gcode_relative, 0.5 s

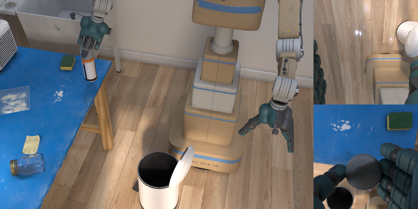R 355 -631 1005, 5 -38 -92, -99 -13 0, 56, tips 0 -47 180, 43 35 184, 14 35 184, -14 35 184, -43 35 184. L 653 242 948, 0 0 -100, 0 -100 0, 156, tips 0 97 180, 43 -93 183, 14 -93 183, -14 -93 183, -43 -93 183. Camera 1622 20 2086, -66 -16 -73, -23 97 0

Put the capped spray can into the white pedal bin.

T1 G91 G1 X20.1 Y19.9 Z1.1 A-0.3 B-0.1 C6.1 S41.1
T2 G91 G1 X-0.4 Y0.1 Z0.3
